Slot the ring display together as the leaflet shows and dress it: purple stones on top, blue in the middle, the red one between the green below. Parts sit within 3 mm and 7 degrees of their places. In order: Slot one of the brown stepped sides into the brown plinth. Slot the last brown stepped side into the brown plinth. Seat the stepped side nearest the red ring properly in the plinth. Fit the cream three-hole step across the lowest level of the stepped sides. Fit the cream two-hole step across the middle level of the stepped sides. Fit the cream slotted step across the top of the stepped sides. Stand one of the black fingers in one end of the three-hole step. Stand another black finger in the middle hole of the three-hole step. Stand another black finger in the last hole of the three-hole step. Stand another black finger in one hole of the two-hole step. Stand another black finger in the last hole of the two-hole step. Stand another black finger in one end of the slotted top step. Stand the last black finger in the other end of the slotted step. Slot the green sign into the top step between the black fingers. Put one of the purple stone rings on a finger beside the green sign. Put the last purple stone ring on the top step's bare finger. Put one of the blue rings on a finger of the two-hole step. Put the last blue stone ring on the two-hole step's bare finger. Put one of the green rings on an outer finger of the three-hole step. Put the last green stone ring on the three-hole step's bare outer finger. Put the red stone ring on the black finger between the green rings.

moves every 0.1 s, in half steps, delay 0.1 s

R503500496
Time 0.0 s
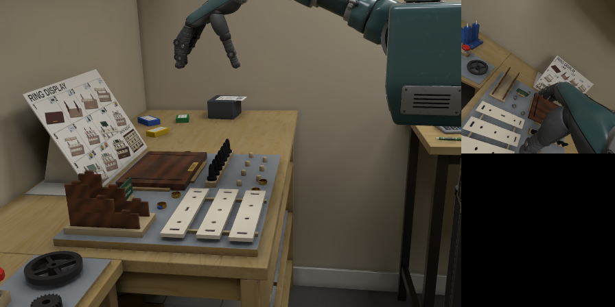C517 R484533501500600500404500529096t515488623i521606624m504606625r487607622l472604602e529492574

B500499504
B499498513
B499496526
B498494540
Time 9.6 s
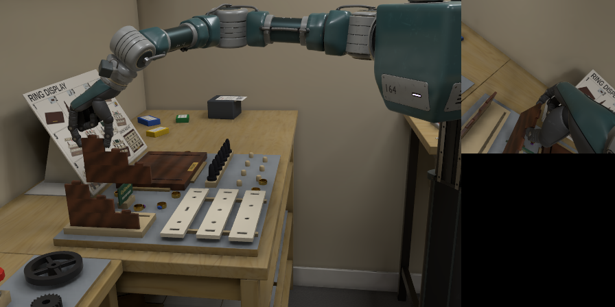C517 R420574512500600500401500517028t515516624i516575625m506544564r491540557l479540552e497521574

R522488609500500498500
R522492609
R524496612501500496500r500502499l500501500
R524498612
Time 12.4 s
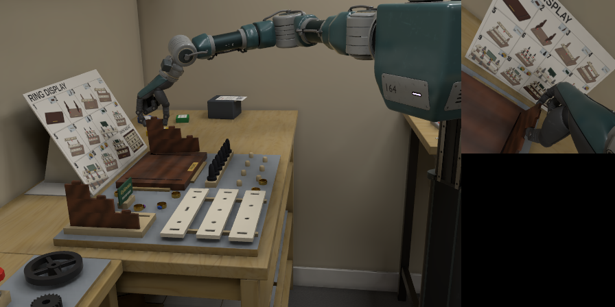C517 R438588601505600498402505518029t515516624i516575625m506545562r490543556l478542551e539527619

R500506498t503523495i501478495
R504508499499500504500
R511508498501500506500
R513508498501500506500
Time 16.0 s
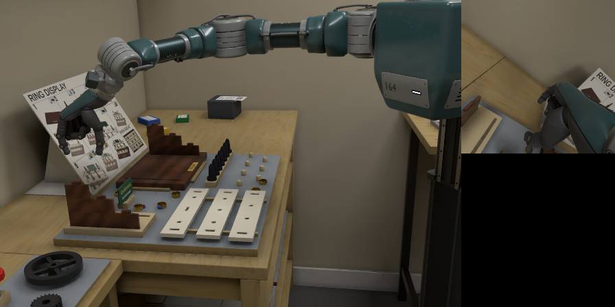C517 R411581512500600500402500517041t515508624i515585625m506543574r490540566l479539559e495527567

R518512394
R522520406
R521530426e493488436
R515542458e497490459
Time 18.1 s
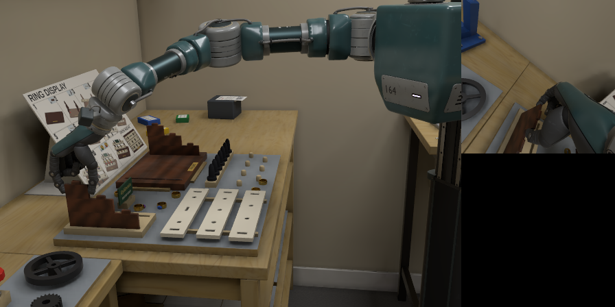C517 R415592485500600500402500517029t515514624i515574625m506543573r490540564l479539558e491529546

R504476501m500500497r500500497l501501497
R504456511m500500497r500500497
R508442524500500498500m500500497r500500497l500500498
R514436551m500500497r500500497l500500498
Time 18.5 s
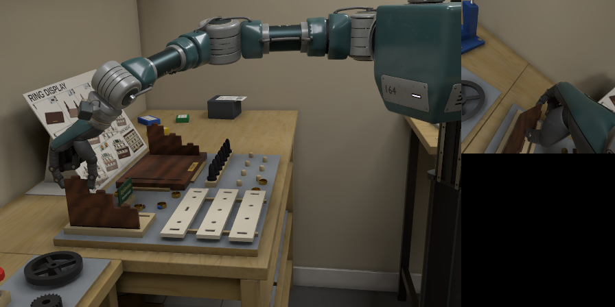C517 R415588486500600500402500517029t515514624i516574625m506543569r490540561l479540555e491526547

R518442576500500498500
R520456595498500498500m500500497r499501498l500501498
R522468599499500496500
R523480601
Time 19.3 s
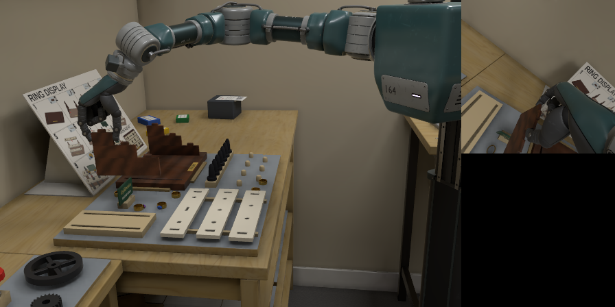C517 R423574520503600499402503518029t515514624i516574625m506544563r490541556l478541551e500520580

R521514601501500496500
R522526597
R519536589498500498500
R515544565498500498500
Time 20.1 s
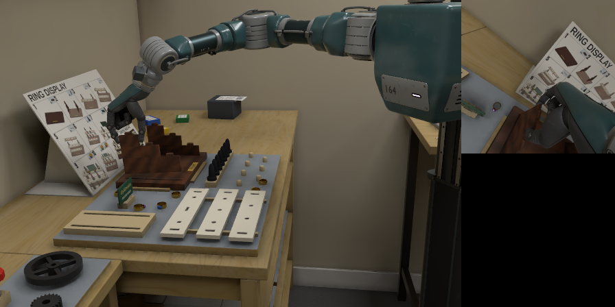C517 R429585551506600498402506517030t515514624i516574625m506545562r490543556l478542551e515526601

hold
hold
R502500500
R502504500500502500500t503523496
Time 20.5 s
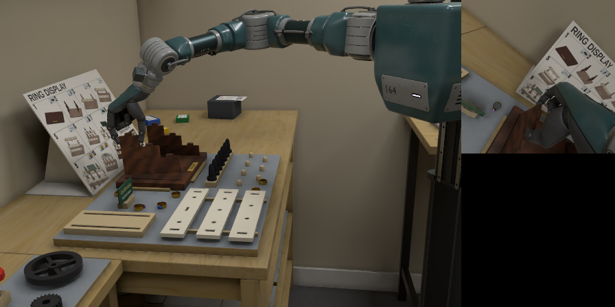C517 R429585551506600498402506517030t515514624i516574625m506545562r490543556l478542551e515526601

R502506498
R502508498502502500500
R502508498
R504510499
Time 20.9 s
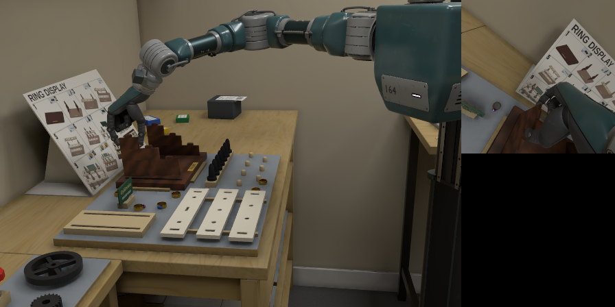C517 R429587551506600499402506519030t516515624i516574625m506545562r490543556l478542551e514526601

R504510499
R500508500
R498506500
R502506498500500502500
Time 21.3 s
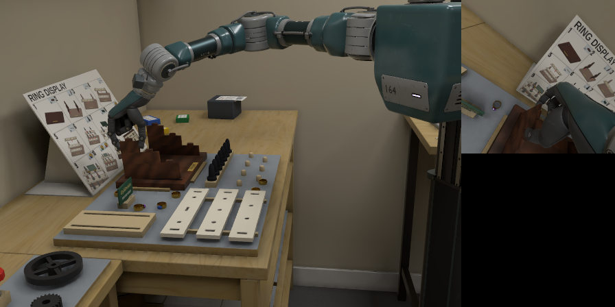C517 R429589551506600499402506519030t516515624i516574625m506545562r490543556l478542551e514527600

R509506497501500506500
R511508498501500508500
R511508498501500506500
R509506497
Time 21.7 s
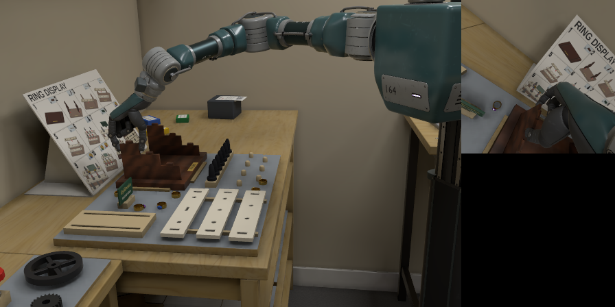C517 R429591551503600499402503519030t516515624i516574625m506545562r490543556l478542551e515527601

hold
R504500499500502502500
hold
hold
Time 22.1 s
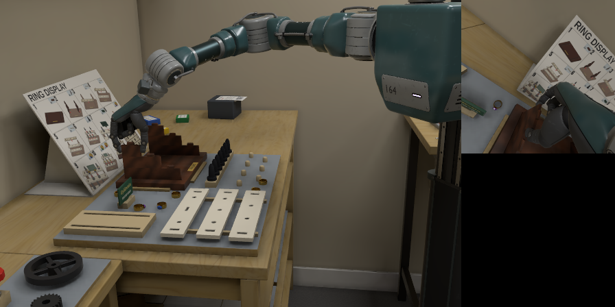C517 R430591551501600500402501519030t516515624i516574625m506545562r490543556l478542551e515527602

hold
Rt502514498i501487497
R502498498t500502500i500498500
Rt500499500i500501500
Rt500499500i500501500
Rt500499500i500502500
R502492498t500498500i500502500
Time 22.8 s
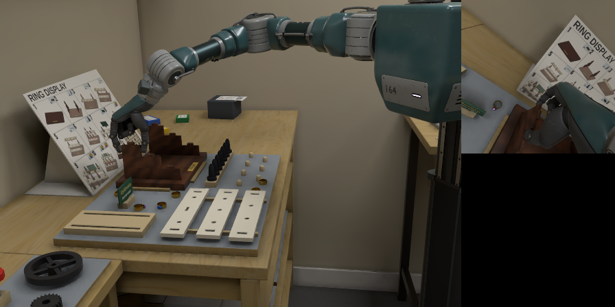C517 R430591551501600499402501519033t515512624i516576625m506545562r490543556l478542551e515528602

R502474498t500495500i500507500m500499503r500498502l500499502e500488500
R502454498t500496500m500498507r500499504l500499503
R504442499t500499500m500498507r500497504l500500505
R506444499t500502500m500499507r500499506l500500504
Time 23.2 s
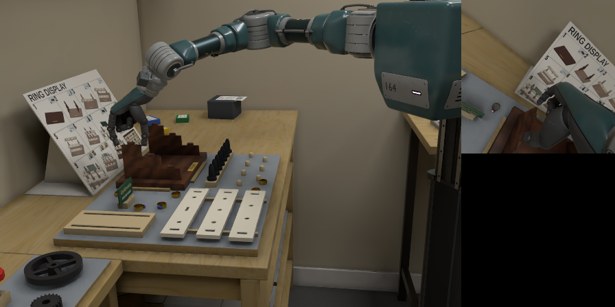C517 R430586551501600499402501519040t515508624i516582625m506543567r490542559l478541553e515525602

R504460499m500500505r500500504l500499502
R502484498i499501500r500500504l500500502
Rm500501502
Rr500500502l501500502
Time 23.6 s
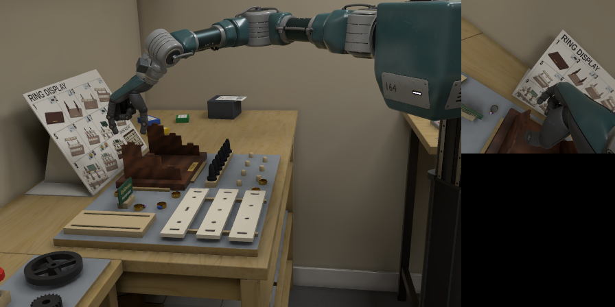C517 R430579551501600499402501519038t515510624i515583625m506543573r490540564l478540557e516524602

Rl501498502
Rt500499500i500501500m500500501r500500501l500499501
Rt500495501i502507501m499501512l500499501
Rt500487501i505515501m498514535
Rt500482499i506516500m499537546
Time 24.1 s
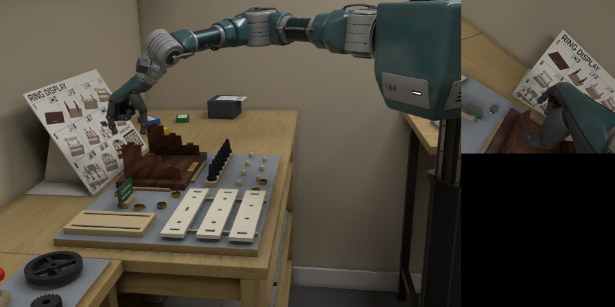C517 R430579551501600499402501519041t515508625i515586626m506543578r490540566l478539559e516524602

Rt500484498i506514498m501557535
Ri504507498m502547515
Rm501527502
hold
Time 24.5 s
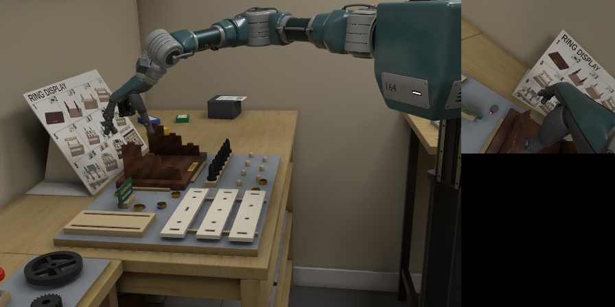C517 R430580551501600499402501519096t515489623i522603625m506597626r490540566l478539559e516524602

Rm500503499
hold
R514492488t500510501i501496500m500495500
R535482472t500515501i501490500m500489500
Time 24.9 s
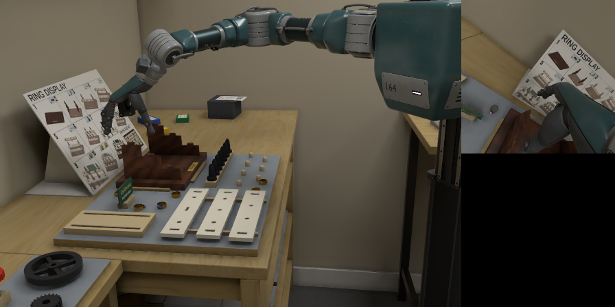C517 R430580551501600499402501519096t515489623i523603625m506606625r490540566l478539559e516524602

R557482449t500514501i500491500m500488500
R576490432502500502500t500512500i500494499m500488500
R588502422502498502500t500506500i500493499m500488500
R591510418t500506500i500491500m500495500e488498488
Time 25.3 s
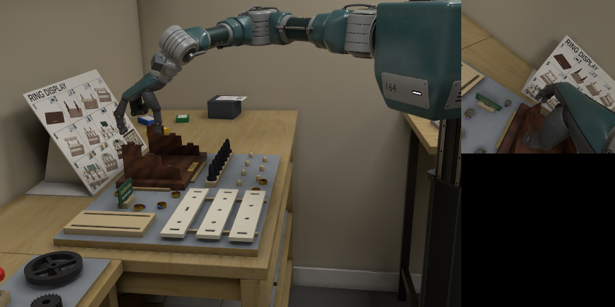C517 R442577540499600500402499519070t515506624i524591626m506591625r490540566l478539559e516524603

R591518420i500497500m500495500e481496481
R589520420500500500500t500501500m500499500e473498469
R588526422t500506500i500499500m500496500r500500499l501500499
R588530424500498502500t499500500i500499500m500498500r499500500l501500500
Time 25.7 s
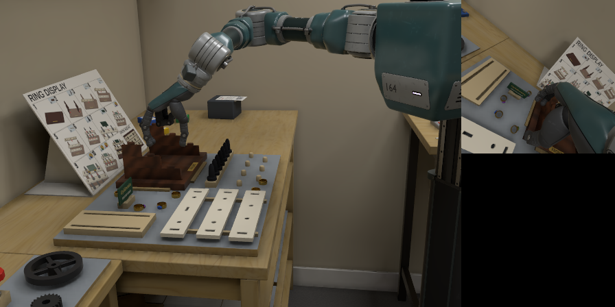C517 R459581524498600500402498519060t515510624i524586626m506585625r490540566l478539559e512523598

R586538423t500503500m500498500
R584544425t500498500i500498500m501500500r500500501l500500501
R579554430502500500500t500498500
R574566435e460534424
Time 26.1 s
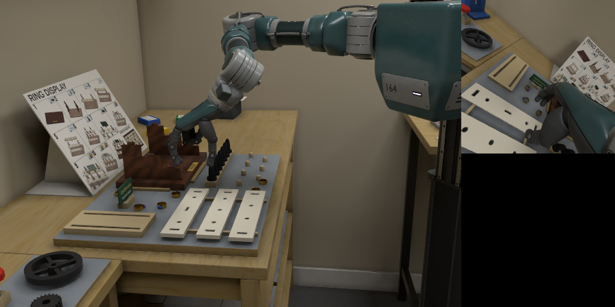C517 R476589508497600500402497518057t515512625i524584626m506583625r490540566l479539560e504526587

R559572449502498500500e469534430
R540570466m499500500
R521554483
R509526493
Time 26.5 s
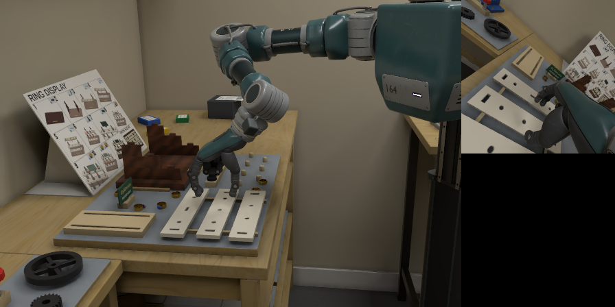C517 R485603499497600502402497517058t515510625i524583626m506583625r490540566l479539560e497533573

R504506499
hold
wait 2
Rt500497500i499503500m500495498
Rt500491501i497511501m499482489
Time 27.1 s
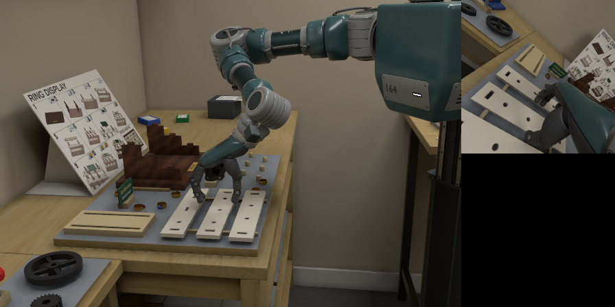C517 R486605499497600501402497517058t515510625i524583626m506583625r490540566l479539560e497535572

Rt500485500i495515500m499464469
R502500498500500502500t501485499i494517497m500468461
Rt501487498i495511497m501483464
Rt500492498
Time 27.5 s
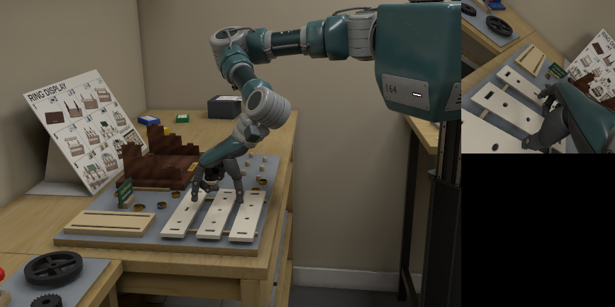C517 R486605499496600501402496517062t515496625i519599626m505548595r490540566l479539560e497535572

Rm501499492
Rm500500497
Rt500499500
hold
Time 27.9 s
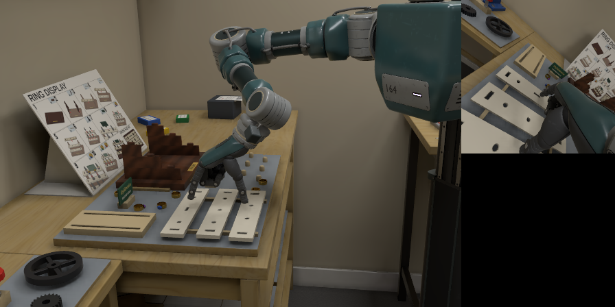C517 R486605499496600501402496517071t515488623i516605624m506544575r490540566l479539560e497535572

hold
hold
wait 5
R496470513t500501500i500496501
R487444528500500498500t500506502i500487502
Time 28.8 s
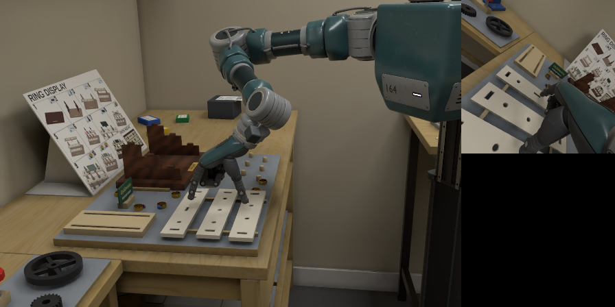C517 R486605499496600501402496517072t515488623i516605624m506544574r490540566l479539560e497535572

R475432555502500498500t500511501i500482501
R465440573t500515501i500486501
R459448588i499495500
R456456592502500498500t499507500i499499500
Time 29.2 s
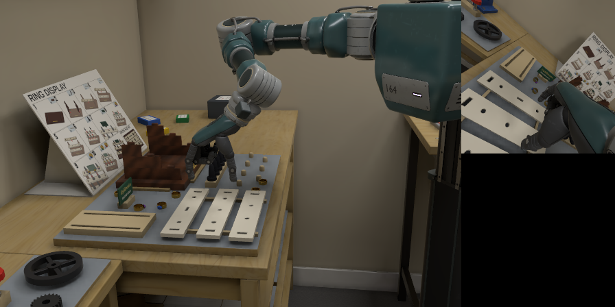C517 R481594509497600502402497517051t515499625i516588625m506544574r490540566l479539560e502529584

R454464594t500503500i500492500m500500499r500500499l500500499
R452470593504500499500i500498500m500499500l500501500
R451474597t500503500i500497500l501500500
R453476598i500503500m500500501
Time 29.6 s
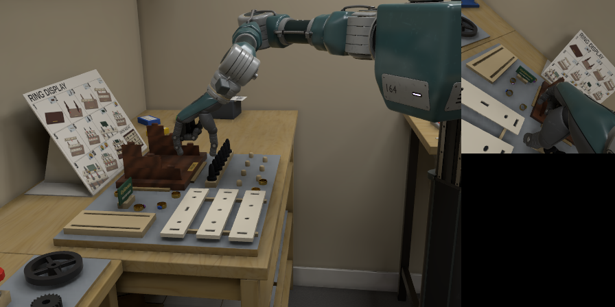C517 R472586528499600503401498517042t515506625i515582626m506544574r490540566l479539559e516526602

R453478599502500500500
R453480598
R453482598502500498500
R453484598
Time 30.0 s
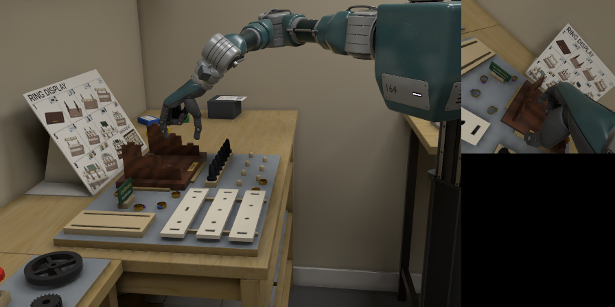C517 R462582549499600504401499517041t515508625i515585626m506544575r490540566l479539560e530526614

R453488599504500501500
R453490599504500501500
R453492599
R451492597502500500500
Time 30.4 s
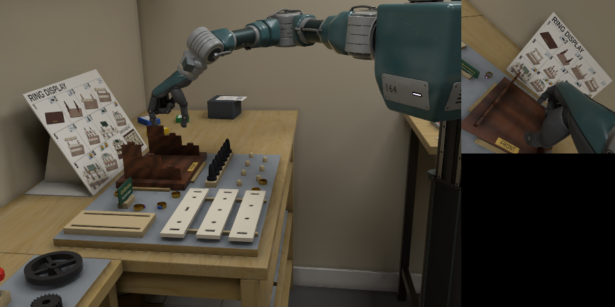C517 R452580569500600506401499517041t515508625i515585626m506544575r490540566l479539560e538527618

R453496598502502498500
R454502594
R462510581502500500500
R472514560
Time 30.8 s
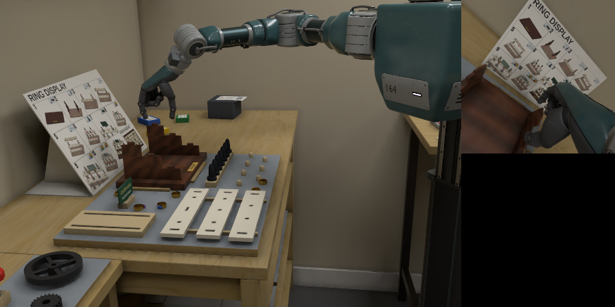C517 R442579589502600507401501517041t515508625i515585626m506544575r490540566l479539560e540527619

R486510532
R498504510502500500500
hold
hold
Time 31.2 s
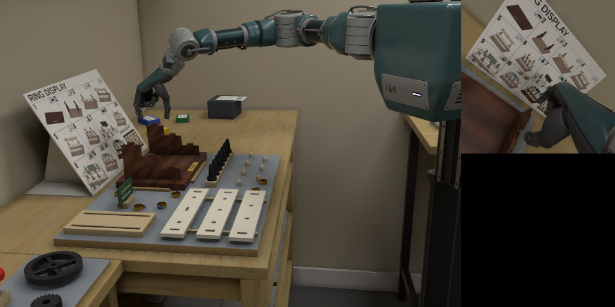C517 R438582598502600508401501517041t515508625i515585626m506544575r490540566l479539560e540527619

R503498496
hold
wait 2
R503498496
hold
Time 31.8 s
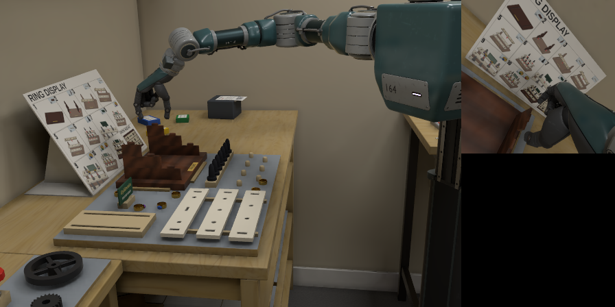C517 R438582598502600508401501517041t515508625i515585626m506544575r490540566l479539560e540527619

hold
hold
R504520499
R504540501
R504548501
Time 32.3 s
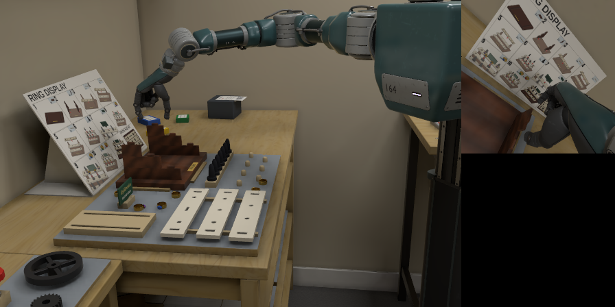C517 R438583598502600508401500517041t515508625i515585626m506544575r490540566l479539560e539527619

R502536498
R504520499
R504506499
hold
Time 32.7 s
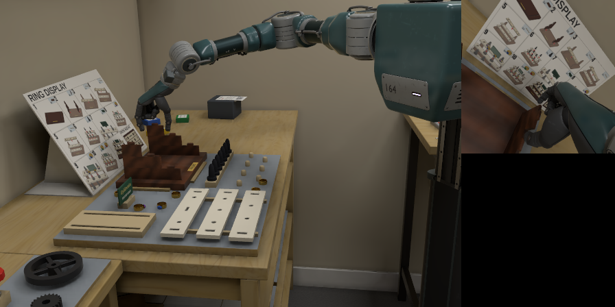C517 R438591598502600508401501517041t515508625i515585626m506544575r490540566l479539560e539528619

hold
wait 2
R502498500
hold
hold
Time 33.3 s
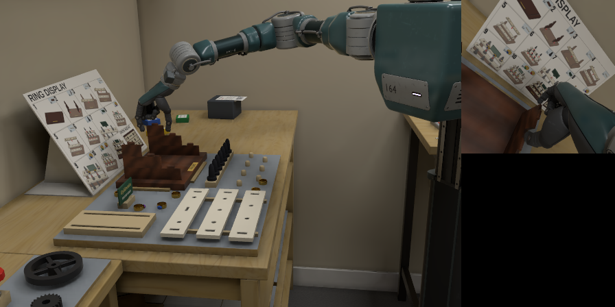C517 R438591598502600508401501517041t515508625i515585626m506544575r490540566l479539560e539528619

hold
R504498499t500503500i500495500
hold
Rt500503500
Rt500503500i500495500
Rt500503500i500495500
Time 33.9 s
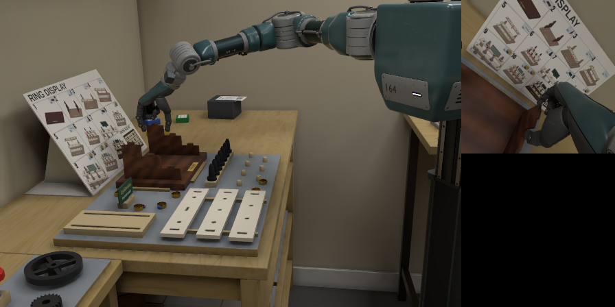C517 R439591598502600508401500517036t515511625i515580626m506544575r490540566l479539560e539528619

Rt500503500i500495500
Rt500504500i500495500
Rt500504500i500499500
Ri500495499m500500499
Rt501509499i501489498m500500497r500500498l500500498
Rt501514498i501484497r500500497l500500497
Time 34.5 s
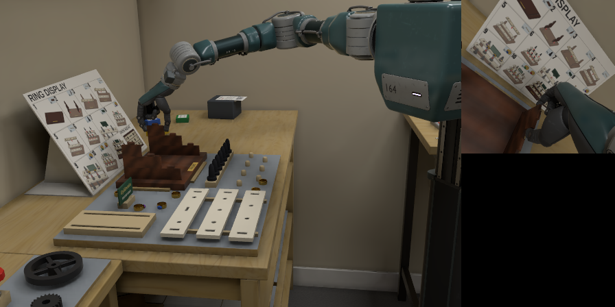C517 R439591598502600508401501517030t515514625i515576625m506544574r490540566l479539559e539528619

Rm500500497r500500497
Rt501515497i502484497m500500497r500500497l501500497
Rm500500497r500500497
Rt501515498m500500497r500500497l501501498
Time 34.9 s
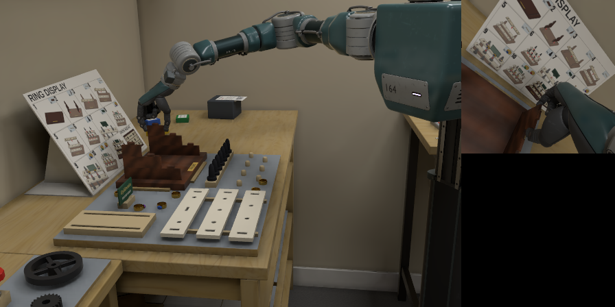C517 R438591598502600508401501517029t515515624i515575625m506544570r490540562l479539556e539528619

Rm500500497r500500497l500500498
hold
Rm500500497r500501498l500500498
R504498503496500501500
R503496507494500501500m500500497r499501498l500501499
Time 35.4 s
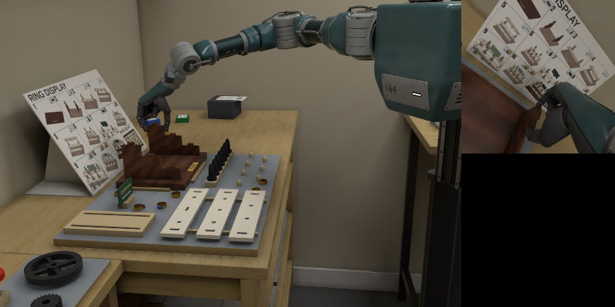C517 R438591598502600508401500517029t515515624i515575625m506544566r491540558l479539553e539528619

R503496509492500501500
R503498507492500501500m500501498r500501499l500501499
R504498503494500501500
hold
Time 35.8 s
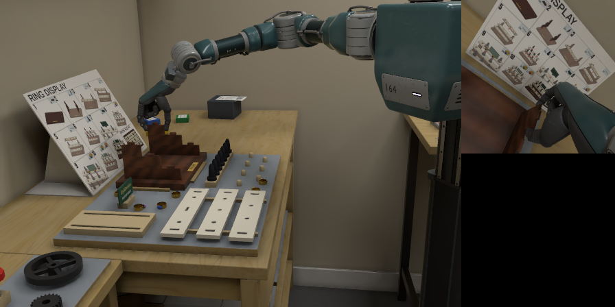C517 R438591600501600503401501517029t515515624i515575625m506544563r490541557l479540552e540528619

Rr499502499l500501499
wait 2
Rt501508499i501492499
Rt500501500i500499500r501499500
R502496498t500499500i500501500l500499501
Rt500499500i500502500
